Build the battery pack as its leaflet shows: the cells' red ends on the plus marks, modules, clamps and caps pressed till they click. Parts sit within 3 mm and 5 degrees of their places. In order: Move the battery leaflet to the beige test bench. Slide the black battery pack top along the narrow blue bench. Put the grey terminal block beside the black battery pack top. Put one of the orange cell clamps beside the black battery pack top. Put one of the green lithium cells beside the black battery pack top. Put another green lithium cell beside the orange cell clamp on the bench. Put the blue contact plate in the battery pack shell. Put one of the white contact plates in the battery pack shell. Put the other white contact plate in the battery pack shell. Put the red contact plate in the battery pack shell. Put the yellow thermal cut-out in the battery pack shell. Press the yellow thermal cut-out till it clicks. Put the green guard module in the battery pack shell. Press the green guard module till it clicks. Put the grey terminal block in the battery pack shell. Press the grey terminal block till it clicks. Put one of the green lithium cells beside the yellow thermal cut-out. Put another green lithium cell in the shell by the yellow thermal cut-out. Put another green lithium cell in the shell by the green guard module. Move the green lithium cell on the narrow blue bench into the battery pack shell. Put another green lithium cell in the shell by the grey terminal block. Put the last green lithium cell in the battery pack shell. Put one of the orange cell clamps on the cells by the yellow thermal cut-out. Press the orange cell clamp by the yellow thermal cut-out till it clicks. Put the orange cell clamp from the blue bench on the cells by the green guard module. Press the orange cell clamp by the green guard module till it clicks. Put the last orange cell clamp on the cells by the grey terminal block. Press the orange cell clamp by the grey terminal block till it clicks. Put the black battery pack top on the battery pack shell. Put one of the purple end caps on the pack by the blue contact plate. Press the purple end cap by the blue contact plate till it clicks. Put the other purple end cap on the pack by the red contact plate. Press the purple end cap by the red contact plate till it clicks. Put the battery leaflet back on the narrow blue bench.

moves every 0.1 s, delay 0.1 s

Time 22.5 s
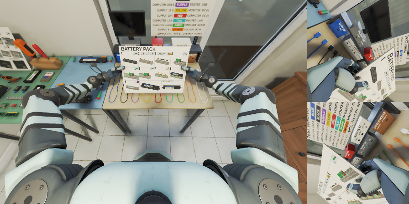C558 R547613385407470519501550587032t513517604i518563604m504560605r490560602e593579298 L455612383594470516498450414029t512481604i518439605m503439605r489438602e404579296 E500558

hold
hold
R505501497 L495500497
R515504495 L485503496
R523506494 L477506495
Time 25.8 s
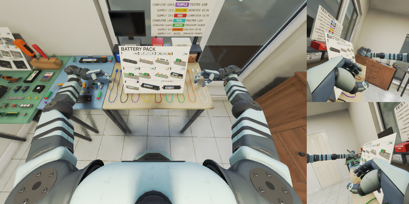C558 R566609345437532429423478560030t513518604i518561605m503560605r490561602e594595294 L435608345563532429422522441030t512482604i518439605m503439605r490439602e406595294 E500558

R502497483528490483500e520465493 L500498483528510518500e483465495
R502497483527492483500e515464494 L500498484527508518500e489465496
R502498485522495485500e507470497 L500498486522505515500e496472499
R501500490514497490500e501482500 L499500490514503509500e500483501
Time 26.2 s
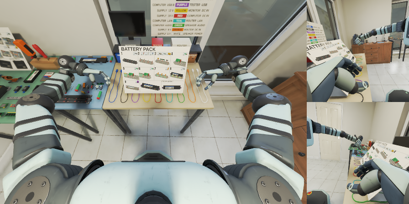C558 R567609340459571443410480539030t513518604i518561605m503560605r490561602e602580292 L434609340540572443410519461030t512482604i518439605m503439605r490439602e399581292 E500558

R500500494507499495500e499490502 L500500494508501505500e501491502
R498500495505499497500e498488502 L504500496505502503500e503486502
R498500495505499497500e497480502 L506499495504503503500e503473501
R501499494505499496500e497474501 L501499494505501503500e503464499
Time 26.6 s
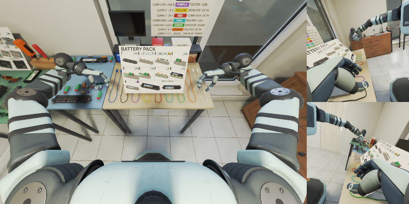C558 R568610337466581451408483535030t513518604i518561605m503560605r490561602e603573291 L435609338533581451407517466030t512482604i518439605m503439605r490439602e399574292 E500558

R500498493505499497500e495472501 L498500494505499504500e505465499
R498498493505499497500e492468501 L498501494505499504500e509468501
R500499495505500496500e490468500 L498501495505500504500e511472501
R502500495505500496500e489471500 L499500495505500504500e512475501
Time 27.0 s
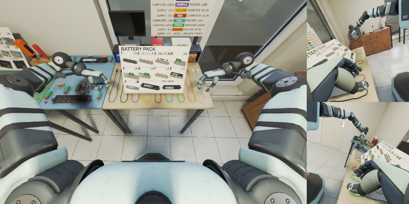C558 R567609336471585457407485533030t513518604i518561605m503560605r490561602e600561292 L434609337529586457407515468030t512482604i518439605m503439605r490439602e401559292 E500558

R501500494505500496500e488475501 L500500495505500504500e513476502
R500499493506500496500e483473501 L501500494506500504500e517474501
R500499491509500494500e472462500 L500500492510500507500e527463500
R501499489513501491500e463454497 L499499490514500509500e536455496
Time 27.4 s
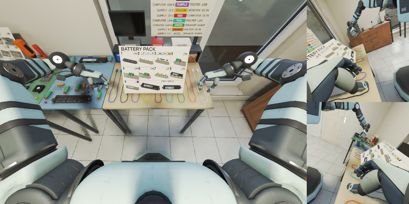C558 R568610335476590465406487532030t513518604i518561605m503560605r490561602e594547291 L434609335524590464406512469030t512482604i518439605m503439605r490439602e407547292 E500558

R502498489516501489500e459455494 L498499489516499511500e537456492
R502498488518502488500e460460489 L499500487517498512500e537461487
R501499487520504487500e460461482 L500501486519497513500e542463485
R501500487518504488500e468468481 L499501488518497512500
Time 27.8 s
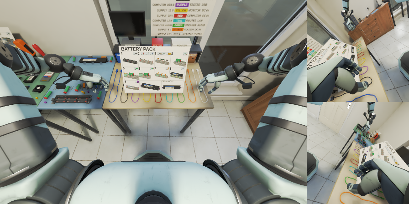C558 R569610332491599488406496532030t513518604i518561605m503560605r490561602e578528288 L433610332509599488405505468030t512482604i518439605m503439605r490439602e423528288 E500558

R501500491 L499500492510498507500
R501500497502500498500
hold
hold
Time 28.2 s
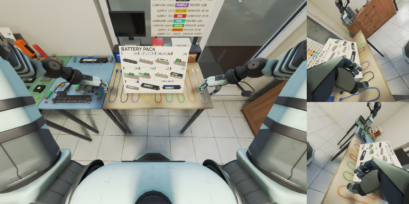C558 R570610330500600500406500535030t513518604i518561605m503560605r490561602e569520284 L433610331501600501406501466030t512482604i518439605m503439605r490439602e433520285 E500558

hold
hold
R499499497 L500498497
hold
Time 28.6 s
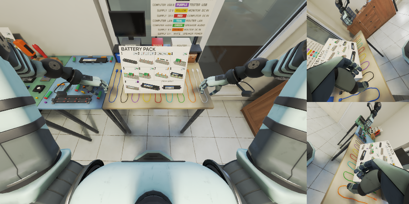C558 R570610329500600500406500534030t513518604i518561605m503560605r490561602e569520284 L433610330501600500406501466030t512482604i518439605m503439605r490439602e433520285 E500558

hold
L500500499
hold
R500499498
B501503500
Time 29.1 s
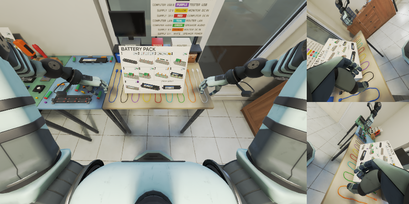C558 R570611329500600500406500534030t513518604i518561605m503560605r490561602e569520283 L433610330501600500406501466030t512482604i518439605m503439605r490439602e433520285 E500558

B502509500
B503517500
L497501500500500500500 B505525500
B506532500
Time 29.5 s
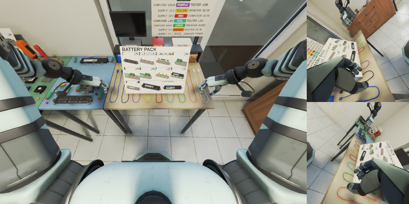C558 R569611329499600500406499534030t513518604i518561605m503560605r490561602e568520284 L432610330500600500406500466030t512482604i518439605m503439605r490439602e432520285 E500558

L497500499 B508538500
B509544500
B510550500
B511555500
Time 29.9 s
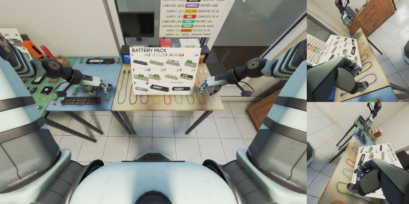C558 R569610329500600500406500534030t513518604i518561605m503560605r490561602e569520284 L432610330500600500406500466030t512482604i518439605m503439605r490439602e433520285 E500558

B512559501
B513564501
B513567500
B514569500
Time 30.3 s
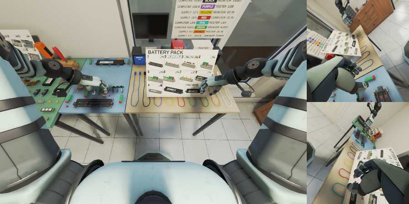C558 R569611329499600500406500534030t513518604i518561605m503560605r490561602e569520283 L432610330500600500406500466030t512482604i518439605m503439605r490439602e433520285 E500558

B514570500
B514571500
B514571500
B514570500
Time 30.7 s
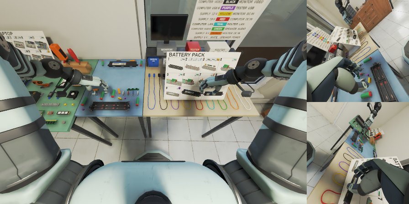C558 R570610329500600500406500534030t513518604i518561605m503560605r490561602e569520283 L433610330501600500406501466030t512482604i518439605m503439605r490439602e433520285 E500558

B514568501
B513566501
B513563500
B512558500
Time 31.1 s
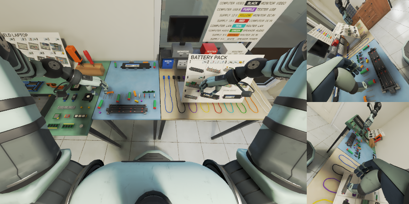C558 R570610329500600500406500534030t513518604i518561605m503560605r490561602e569520283 L433610330501600500406501466030t512482604i518439605m503439605r490439602e433520285 E500558

B511554500
B510549500
B509543500
B507536500
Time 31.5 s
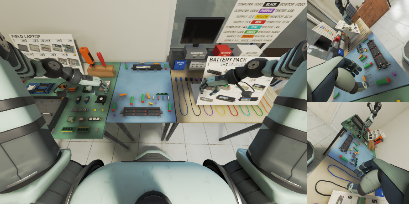C558 R570610329500600500406500534030t513518604i518561605m503560605r490561602e570520283 L433610330501600500406501466030t512482604i518439605m503439605r490439602e434520285 E500558

B506530500
B504523500
B503515500
B502507500
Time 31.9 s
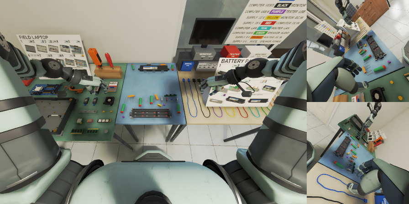C558 R570610329500600500406500534030t513518604i518561605m503560605r490561602e570520283 L433610330501600500406501466030t512482604i518439605m503439605r490439602e434520285 E500558

hold
hold
hold
hold
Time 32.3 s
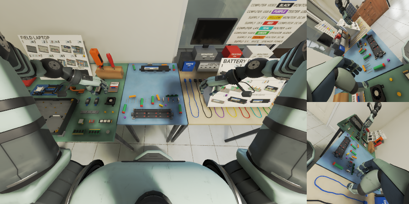C558 R570611329500600500406500534030t513518604i518561605m503560605r490561602e569520283 L433610330500600500406500466030t512482604i518439605m503439605r490439602e433520285 E500558

hold
B500500501
B501501509
B503502523
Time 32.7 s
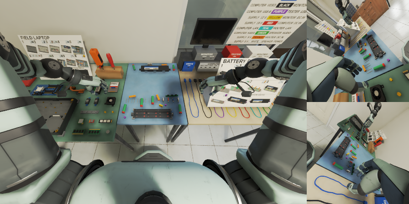C558 R570610329500600500406500534030t513518604i518561605m503560605r490561602e569520283 L433610330501600500406501466030t512482604i518439605m503439605r490439602e433520285 E500558

B505503539
B507504553
B508505563
B509505570
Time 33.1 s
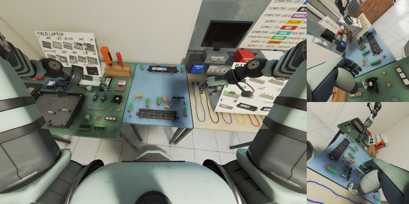C558 R569611329499600500406500534030t513518604i518561605m503560605r490561602e569520284 L432610330500600500406500466030t512482604i518439605m503439605r490439602e433520285 E500558

B509505573
B509505572
B509506568
B508505560
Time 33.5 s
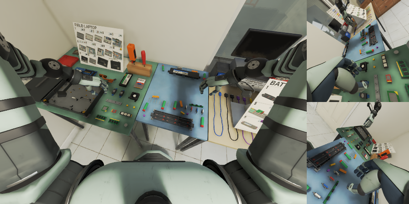C558 R570610329500600500406500534030t513518604i518561605m503560605r490561602e569520283 L433610330501600500406501466030t512482604i518439605m503439605r490439602e433520285 E500558

B506504549
B504502535
B502501519
B501500510
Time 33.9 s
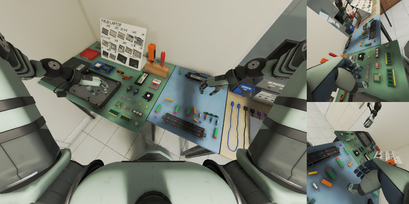C558 R570610329500600499406500534030t513518604i518561605m503560605r490561602e570520283 L433610330501600500406501466030t512482604i518439605m503439605r490439602e434520284 E500558

B502500514
B504500528
B507501544
B508501557
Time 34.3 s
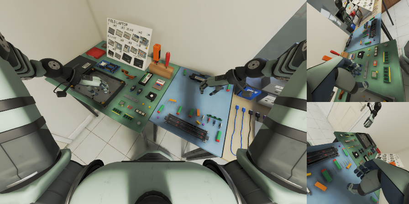C558 R569610329499600500406499534030t513518604i518561605m503560605r490561602e568520284 L432610330500600500406500466030t512482604i518439605m503439605r490439602e432520285 E500558

B510501566
B510501572
B511501574
B510501573
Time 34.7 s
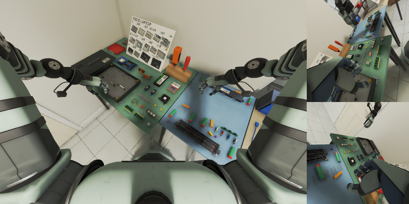C558 R570611329500600500406500534030t513518604i518561605m503560605r490561602e569520283 L433610330501600500406500466030t512482604i518439605m503439605r490439602e433520285 E500558

B510500567
B508500559
B507500548
B505501533
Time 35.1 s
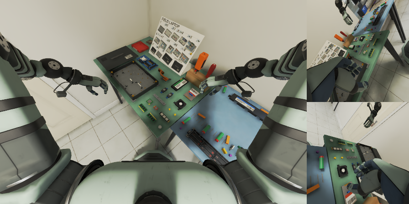C558 R570610329500600500406500534030t513518604i518561605m503560605r490561602e569520283 L433610330501600500406501466030t512482604i518439605m503439605r490439602e433520284 E500558

B503501517
hold
hold
B500500500
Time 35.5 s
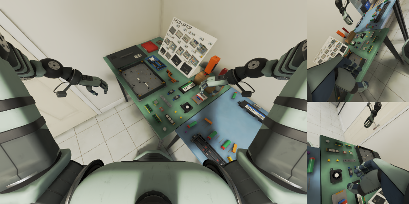C558 R570610329500600500406500534030t513518604i518561605m503560605r490561602e569520283 L433610330501600500406501466030t512482604i518439605m503439605r490439602e434520284 E500558

Rt500499500i500502500m500501500
Rt500492502i501509502m500506501r500495498
Rt500482501i501518501m501515501r501483487
Rt500476499i502524499m501523500r502475471
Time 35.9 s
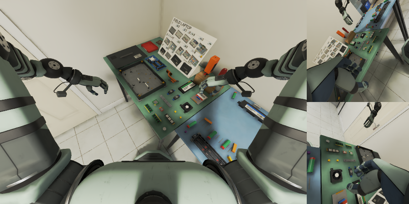C558 R570610329500600500406500534035t513516605i518564606m503562606r490560602e569520283 L433610330500600500406500466030t512482604i518439605m503439605r490439602e433520285 E500558

Rt500479497i502517498m502522499r502479460
Ri501510497m501515498r501490468
Rm501507499
Rr500501494
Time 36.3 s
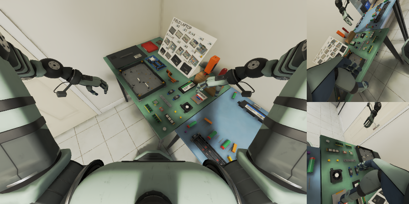C558 R570610329500600500406500534081t512491604i520587605m505587606r492533562e569520283 L433610330501600500406500466030t512482604i518439605m503439605r490439602e433520285 E500558

hold
Rt500503501i500501500
R508501497500505500500t500508501i500498500m500496500
R520504495500512500500t500509501i500497500m500492500
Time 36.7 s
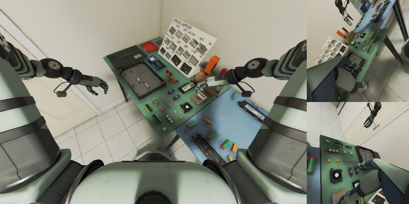C558 R570610329500600500406500535081t512491604i520586605m505590605r492534556e569520283 L433610330501600500406501466030t512482604i518439605m503439605r490439602e433520285 E500558

R536507493500521500500i500497500m500495500
R549510490500530500500t500503500i501496500m500495500
R556512489501535500500t500502500i501500500m500499500
R559513488501536500500t500510501i500497500m500495500r500500499
